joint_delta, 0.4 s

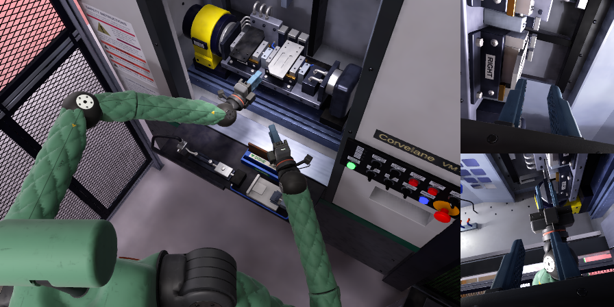R joints -21 35 16 131 46 -21 85, 627 -435 250, 97 25 0, 0 0 -100, 33. L joints 88 -7 -123 74 -25 -49 44, 889 -402 220, 77 -64 0, 0 0 100, 28. Torso joints 760. Base. Camera -94 -385 1468, 47 7 -88, -3 -100 -9

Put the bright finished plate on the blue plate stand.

R500499498500499501499500 L420447551350449574487500 T502 B500500500
